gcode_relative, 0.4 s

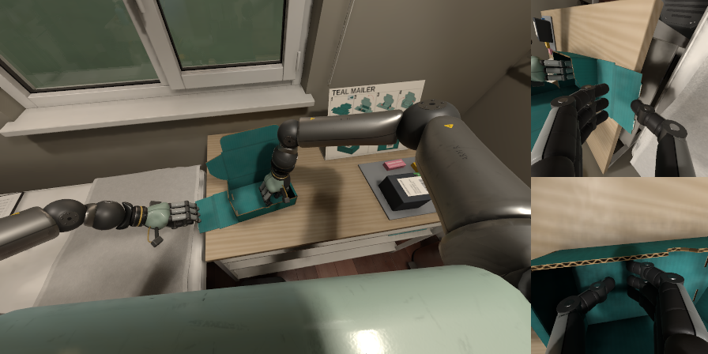R 478 -67 21, -3 12 -99, -25 96 12, 16, tips 0 -16 143, 23 19 146, 0 18 147, -23 18 147. L 400 227 53, 18 -72 -67, -17 65 -74, 32, tips 0 26 145, 23 -24 147, 0 -24 147, -23 -23 147. Base. Head -5 55. Camera 122 -5 673, 57 -5 -82, -9 -100 0

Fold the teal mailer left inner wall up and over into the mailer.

T1 G91 G1 X0.0 Y0.0 Z0.0 A0.0 B0.0 C0.0 S25.0
T1 M100 (thumb) 0.0 -4.7 1.3
T2 G91 G1 X-0.7 Y1.9 Z-27.3 A-0.3 B0.0 C-0.1 S31.6
